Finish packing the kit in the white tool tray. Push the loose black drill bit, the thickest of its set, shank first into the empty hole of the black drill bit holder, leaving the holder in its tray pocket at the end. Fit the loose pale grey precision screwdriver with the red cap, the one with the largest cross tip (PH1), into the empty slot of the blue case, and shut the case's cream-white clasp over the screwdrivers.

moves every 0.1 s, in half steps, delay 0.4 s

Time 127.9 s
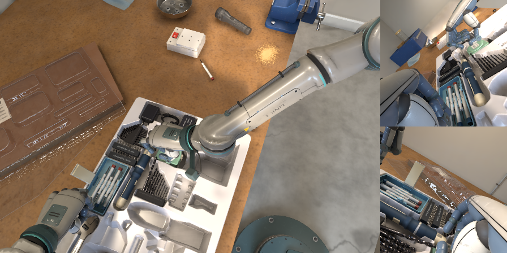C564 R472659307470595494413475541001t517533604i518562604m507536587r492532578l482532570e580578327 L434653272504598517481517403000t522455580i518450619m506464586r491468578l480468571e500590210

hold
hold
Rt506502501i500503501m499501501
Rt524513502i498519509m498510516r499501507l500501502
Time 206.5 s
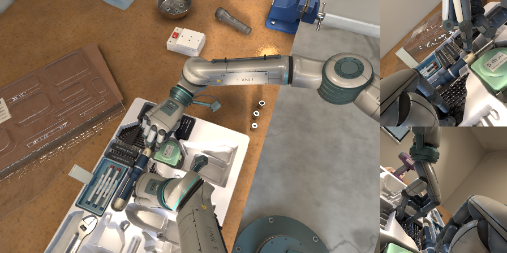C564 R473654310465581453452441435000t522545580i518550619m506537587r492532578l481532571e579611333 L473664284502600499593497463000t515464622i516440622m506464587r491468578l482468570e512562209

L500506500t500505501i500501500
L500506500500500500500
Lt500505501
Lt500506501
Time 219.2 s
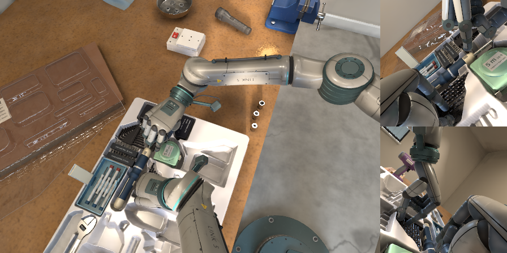C564 R473654310465581453452441435000t522545580i518550619m506537587r492532578l481532571e579611333 L474664284503600499593497463000t515460622i516437622m506464587r491468578l482468570e513561209

Lt501490497i500502500m501502496r500501496l502501496
L496504501t501488495i500503499m500502496r500501496l502500496
Lt501485494i500505498m500502496r500501496l501501496
Lt501488495i500502499m500502496r500501496l501501496
Lt502483493i501507498m500502496r500501496l500500496
Lm500502496r500501496
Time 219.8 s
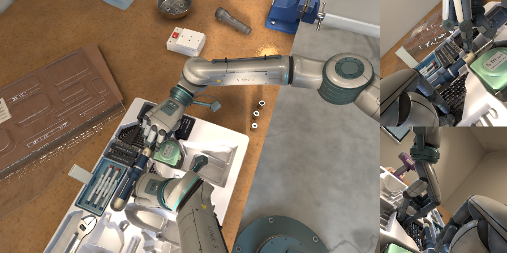C564 R473654310465581453452441435000t522545580i518550619m506537587r492532578l481532571e579611333 L473664284503600499593496463000t516460622i517442622m506464585r491469575l483469566e513561209

Li501508498m500502496r500501496l500500498
Lm500502496r500501496l500500498
Lm501501496r500500496
Lm501501496
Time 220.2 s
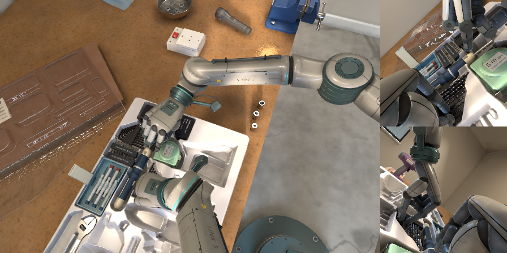C564 R473654310465581453452441435000t522545580i518550619m506537587r492532578l481532571e579611333 L473664284503600499593496464000t515460622i516442621m506464584r492471570l484470561e513561209

L498504500m501501496r500500497
L500502500m500501496r500500497
L500500498m500501496
L498498498502500498500t501485494i500504499m500501496l501500499
L498496498507500497500t500497499i499493502m500501496r500500497
L496496497509500497500m500501496r500499499l501500502
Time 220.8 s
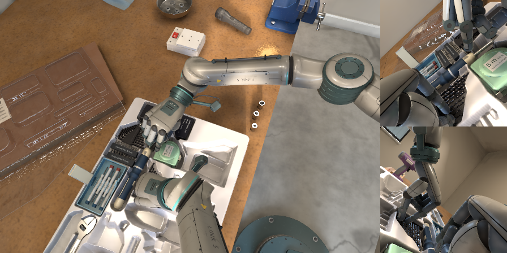C564 R473654310465581453452441435000t522545580i518550619m506537587r492532578l481532571e579611333 L473664284503600499593497464000t515460622i517443621m507465580r492472565l483469557e513561209

L496498497509500497500m500502498r499499502l500500505
L498498498511500496500t500496498i500499500m500501500r499499504l500500506
L498498500509500495500t499493497i500502499m500501500
Lt499495499i500502499
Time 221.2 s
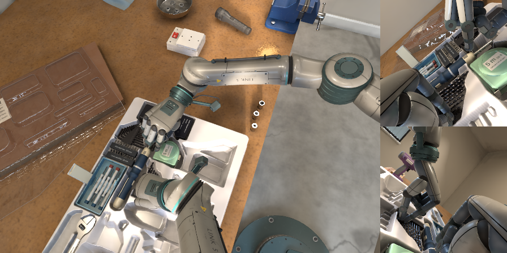C564 R473654310465581453452441435000t522545580i518550619m506537587r492532578l481532571e579611333 L474664283505600501593496463000t516456621i517444621m506465577r492472564l483469556e513561208

L500500500t498503502i499494501m500498509r500498508l500498509
Lt498502501i499494501m500498511r500498509l499498510
Lm500498510
Lt499499500i500499500l500499504
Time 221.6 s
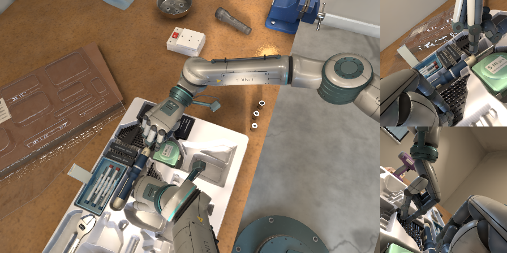C564 R473654310465581453452441435000t522545580i518550619m506537587r492532578l481532571e579611333 L473664283507599508593496463000t517454620i516440622m506466576r492471568l483470560e511561204

Li500499500
hold
hold
hold
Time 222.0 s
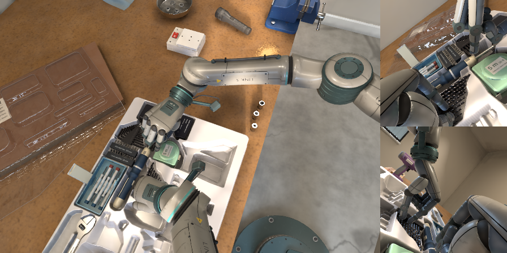C564 R473654310465581453452441435000t522545580i518550619m506537587r492532578l481532571e579611333 L473664283508599508593496463000t516457622i515435622m506465582r492469577l482468569e511561204

Li500497500
Lt499495497i500499500m500500501r500501498l501500499
Lm500501499r500501496l501501497
Lm500501497l501501496
Lm501502497r500501496l501501497
Lm501502497r500501496l501500497
Lt498498500r500501496
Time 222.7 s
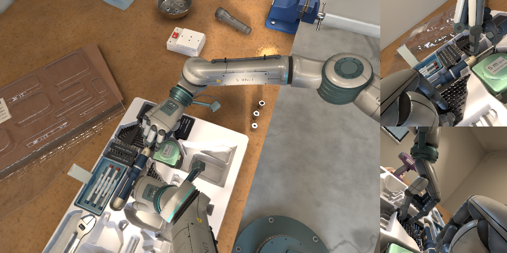C564 R473654310465581453452441435000t522545580i518550619m506537587r492532578l481532571e579611333 L473664283508599508593496463000t517457622i516433622m506464584r492469578l482468570e511561204

Lm500501497
Lr500500497
Ll501500500
hold
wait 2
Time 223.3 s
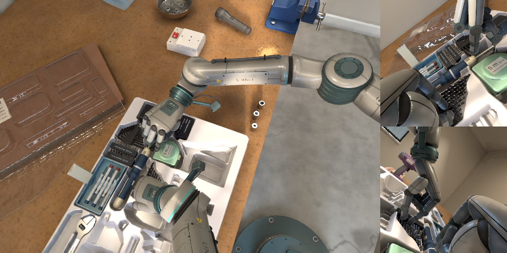C564 R473654310465581453452441435000t522545580i518550619m506537587r492532578l481532571e579611333 L473664283508599508593496463000t517455621i516434622m506465581r492470571l483469564e511561204

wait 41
L500498500502500500500t498500499
L498494502511500496500t498509501i500504500m500499506r499498507l499499507
L495490503519498493500i500505500
L496494499524498492500
L498500498524500490500t500497498i500499500m500500501r500500501l501499501
L498504498524500490500t499501500i500502500m500500501l501499501
L498504498524498490500
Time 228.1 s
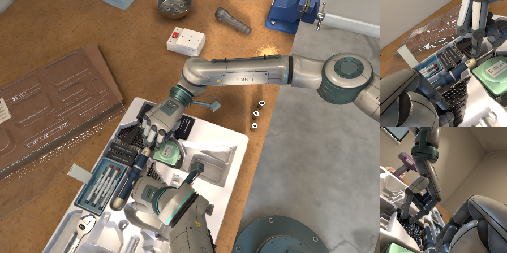C564 R473654310465581453452441435000t522545580i518550619m506537587r492532578l481532571e579611333 L473663284509599514593496463000t516459622i516436622m506465583r492469575l482469567e511561202

L498504498526498490500
L498502498524500492500t500501500l500500501
L498506498515500494500
L500506500
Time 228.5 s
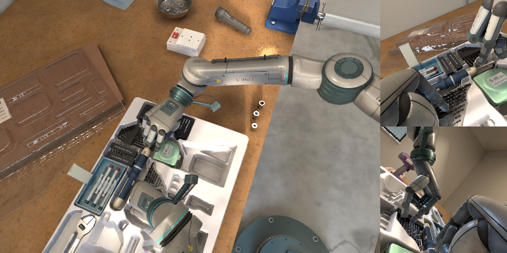C564 R473654310465581453452441435000t522545580i518550619m506537587r492532578l481532571e579611333 L473662284516594531593496463000t515462622i516439622m506464586r491469578l482468570e507565194

hold
hold
hold
hold
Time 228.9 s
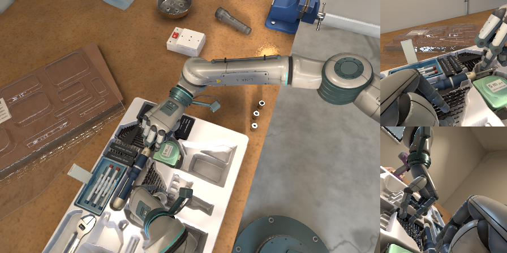C564 R473654310465581453452441435000t522545580i518550619m506537587r492532578l481532571e579611333 L473663284521587544593497464000t515464622i516440622m506464587r491469578l482468570e503572184

L500504500
L500508500
L500508500
L500506500
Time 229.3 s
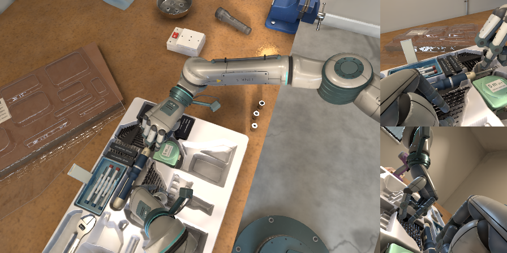C564 R473654310465581453452441435000t522545580i518550619m506537587r492532578l481532571e579611333 L473663284520587544593497464000t515464622i516440622m506464587r491469578l482468570e503573184

L500506500
L500506500
hold
Lt499502501
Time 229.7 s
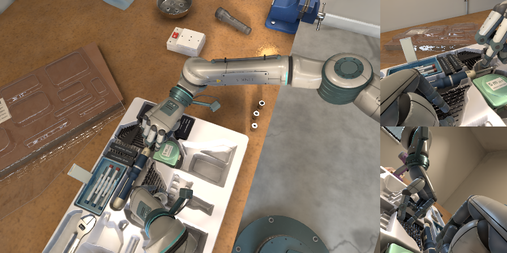C564 R473654310465581453452441435000t522545580i518550619m506537587r492532578l481532571e579611333 L473664284520587544593497464000t515463622i516440622m506464587r491469578l482468570e502574184

hold
Lt499503501
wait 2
Lt499497501i501505499
hold
Lt500496500
L500506500t499494499i499500500
Lt499495498i500505499m500500499l501500500
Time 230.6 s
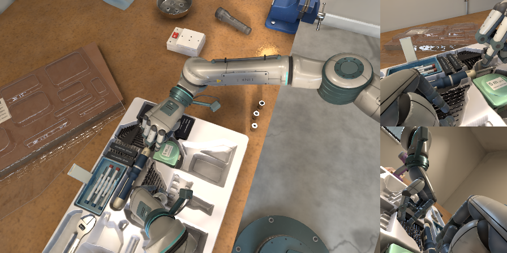C564 R473654310465581453452441435000t522545580i518550619m506537587r492532578l481532571e579611333 L473665284520587544593497464000t516463622i516441622m506464587r491469578l482468570e502575184

Lt500491496i501509498m500501496r500501496l501500497
Lt500490495i502511497m500502496l502501496
Lt500488495i502512497m500502496r500501496
Lt500487495i502512496m500502496r500501496l501501496
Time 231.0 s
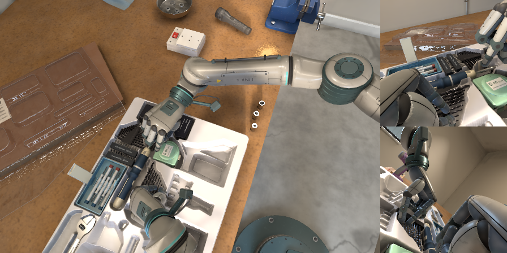C564 R473654310465581453452441435000t522545580i518550619m506537587r492532578l481532571e579611333 L473665284520587544593497464000t516461623i516442621m506464587r491469578l482468570e502575184

Lt500486494i502513496m501502496r500501496l501501496
L500504500t500484493i502515495m501502496r500501496l501500496
L500502500m500501496r500501496l501500496
Lm500501496r500501496l501500497
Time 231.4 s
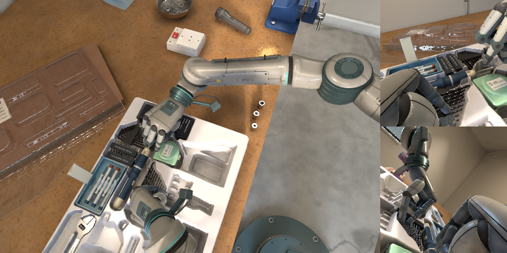C564 R473654310465581453452441435000t522545580i518550619m506537587r492532578l481532571e579611333 L473665284520587544593497464000t517461622i517443621m506465583r492470574l483469566e502575184

Lm500501496r500501496l501500497
L500500500m500501496r500501496l500500497
L500498500m500501496r500500496
Lm500501496
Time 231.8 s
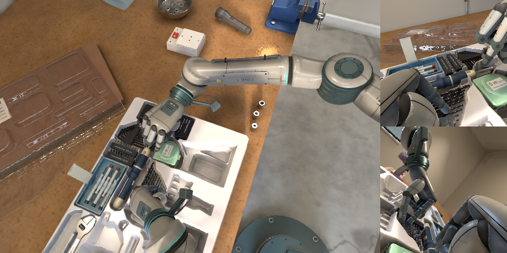C564 R473654310465581453452441435000t522545580i518550619m506537587r492532578l481532571e579611333 L473665284520587544593497464000t516461622i516443621m506467579r492471569l483470560e502575184

L500498500m501501496r500500497
Lm500500496r500499497
Lm500500497
L498498500t501490496i501505498m500500497r500500497l501499499
Lt500497499i500498501r499500499
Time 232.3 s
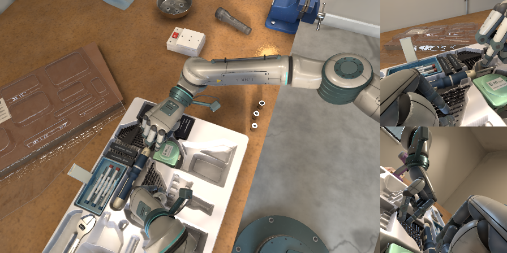C564 R473654310465581453452441435000t522545580i518550619m506537587r492532578l481532571e579611333 L473665284520587544593497464000t516461622i517443621m506468574r492472565l483470557e502574184

Lt500498499i500497501m500499502r499499501l501500503
L498498500m500499505r499499503l501500505
Lt500495498i500502499m500499507r500499505l501500506
L500498500t501489495i501508497m500500504r500500502
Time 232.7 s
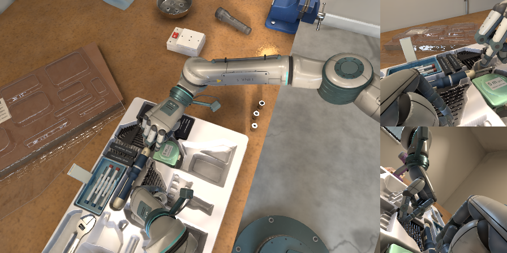C564 R473654310465581453452441435000t522545580i518550619m506537587r492532578l481532571e579611333 L473664284521587544593497464000t515459621i517449620m507468570r492471563l483469556e502574184

L498496500t502485494i502511496m500500499r500500498l501500501
Lm500500497r500501496l501500498
L498498502t500494498i499500500m500501496l501500496
Lt500497499i499497501m500500498r500500496l500500499
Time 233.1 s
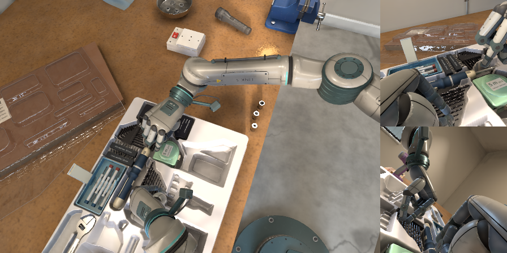C564 R473654310465581453452441435000t522545580i518550619m506537587r492532578l481532571e579611333 L473664284520587544593497464000t515460622i517446620m507467574r492470567l483469560e502574184

Lm500500502r499500500l500500502
Lt500494498i500501500m500499504r499499503l500500505
Lt501488495i501508497r499500502l501500504
L500502500t502485494i502511496m500500499r500500498l501500500
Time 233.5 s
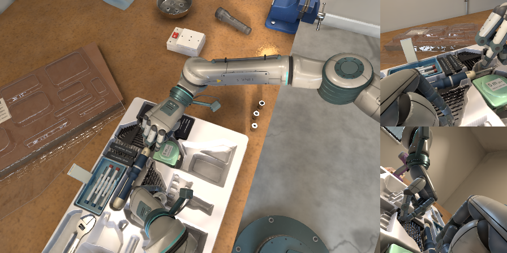C564 R473654310465581453452441435000t522545580i518550619m506537587r492532578l481532571e579611333 L473664284521587544593497464000t516460622i518449620m507467573r492471566l483469558e503574184

L500504500m500501497r500500496l501499498
L498506500t501490495i501504498m500501496r500500496l501500497
L500506500t500497499i499497501m500501496r500500496l501500498
Lt500498499m500500501r500500499l501500501
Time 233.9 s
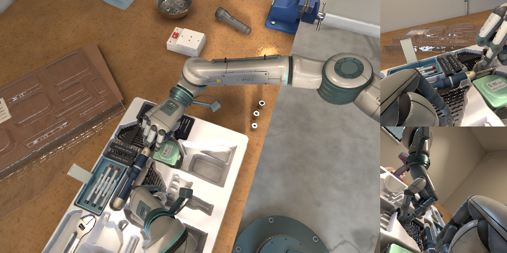C564 R473654310465581453452441435000t522545580i518550619m506537587r492532578l481532571e579611333 L473663284520587544593497464000t515460622i517448620m507467575r492471568l482470561e503573184

L502502498m500499504r500500502l501500504
L502500498498500498500t500497499m500499505r499500503l501499505
L502496498t500496499i500502499m500499504r499500503
L500494500497500493500t500496499m500500503l500499503
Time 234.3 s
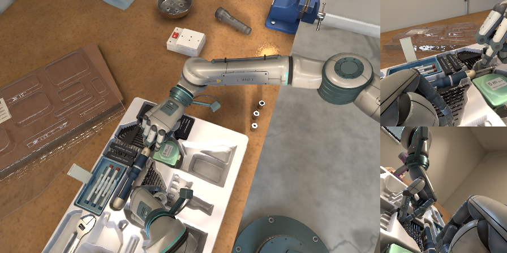C564 R473654310465581453452441435000t522545580i518550619m506537587r492532578l481532571e579611333 L473664284520587544593497464000t515460621i518448620m507468571r492471565l483469558e502574184

L498496502493500483500t500495499i500503499m500500503
L493496503494500485500
L493492505l501500502
L498498500t500498500i500501500m500497511r500498508l500499509
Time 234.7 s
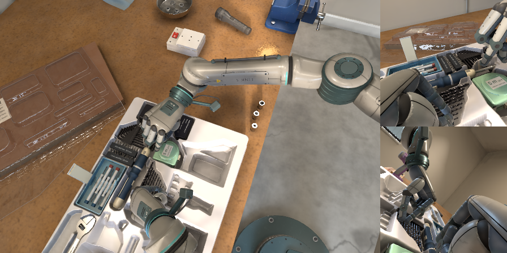C564 R473654310465581453452441435000t522545580i518550619m506537587r492532578l481532571e579611333 L473664284521587544593496464000t515459621i517446620m507467575r492471569l483469561e503573184

hold
Lt500497499m500498509r500499505l500499506
Li500501500
L498502502t500500499i500498501
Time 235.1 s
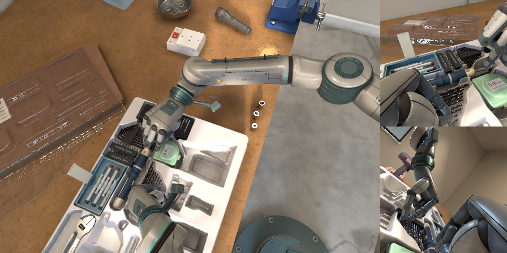C564 R473654310465581453452441435000t522545580i518550619m506537587r492532578l481532571e579611333 L473663285529586541592487464000t515458622i517446620m507467576r491471570l482469562e507565192

Lt499504499i499495501m500499504
Lt499505500i499495501r500499500l500499501
hold
hold
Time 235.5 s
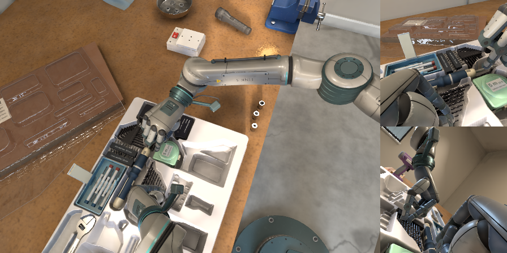C564 R473654310465581453452441435000t522545580i518550619m506537587r492532578l481532571e579611333 L473663284529587541592487464000t516459622i517446620m507465583r491469578l482468570e507565192

hold
Lr500501500
hold
hold
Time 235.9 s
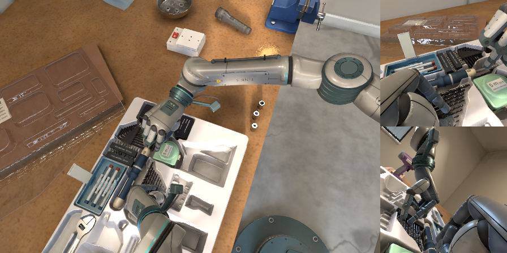C564 R473654310465581453452441435000t522545580i518550619m506537587r492532578l481532571e579611333 L472663284529587541592487464000t515464622i516441622m507464586r492468578l482468570e507566193

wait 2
L500502500
L500506500
L500508500
L498506500
L498506500
L500506500
Li500499500
